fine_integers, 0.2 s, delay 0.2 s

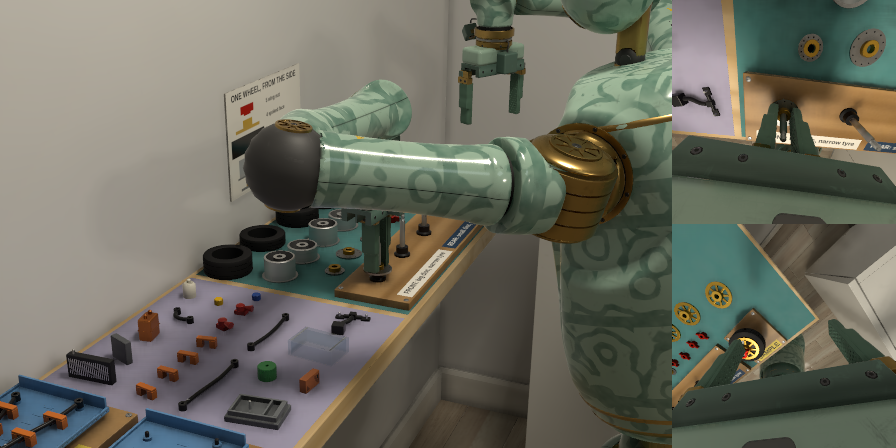R 483 -313 131, 0 0 -100, -32 -95 0, 110. L 394 193 41, 0 0 -100, 8 -100 0, 17. Camera -271 1196 558, 55 -75 -36, -81 -59 -1
48253,-31324,13073,31006,-5053,4,11000,39443,19337,4055,31370,1298,0,1675

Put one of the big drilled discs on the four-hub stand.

48282,-31325,13061,31005,-5052,-4,11000,39499,19328,4008,31367,1298,-9,3174
